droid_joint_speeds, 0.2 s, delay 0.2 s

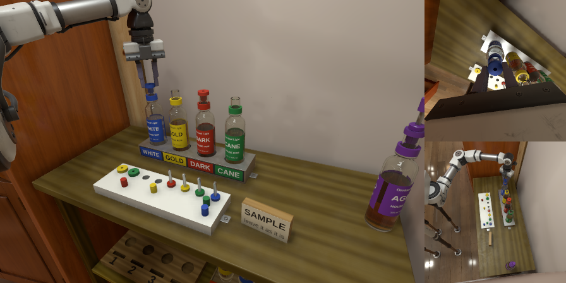R joints -64 99 83 86 82 98 112, 769 198 257, 0 1 -100, 71 -71 0, 30. Torso joints 649. Base. Camera 176 -319 457, 78 40 -48, 44 -90 -4

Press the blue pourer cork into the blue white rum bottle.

[-0.01, -0.01, 0.01, 0.02, 0.01, -0.01, -0.01, 1.00, 0.000, 0.000, 0.000, 0.00]
